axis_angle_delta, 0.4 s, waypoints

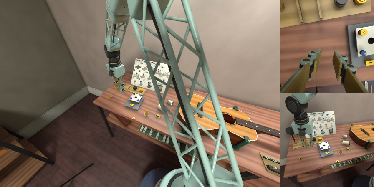R 738 335 107, -1 -2 -100, -70 -71 1, 35. Base. Head -5 42. Camera 63 204 653, 74 -6 -67, -8 -100 0

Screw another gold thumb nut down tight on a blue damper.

position: 0.9 8.7 -2.8; rotation: 0.03 -0.01 1.00 30.9; gripper: 3.5
base: 0.0 0.0 0.0
